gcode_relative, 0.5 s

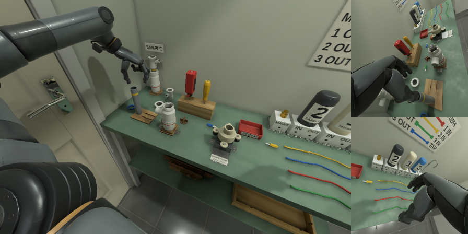R 480 -267 233, 0 0 -100, 87 -49 0, 74, tips 17 1 123, 28 92 125, 6 92 124, -13 40 67. L 528 463 211, -1 2 -100, -69 72 2, 54, tips 17 -12 124, 27 -82 125, 6 -82 125, -13 -40 67. Base. Camera 123 41 483, 65 36 -66, 49 -87 0

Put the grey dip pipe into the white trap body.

T1 G91 G1 X0.0 Y0.0 Z0.0 A0.0 B0.0 C0.0 S73.7
T2 G91 G1 X2.9 Y23.8 Z2.7 A0.0 B-0.3 C15.5 S53.6
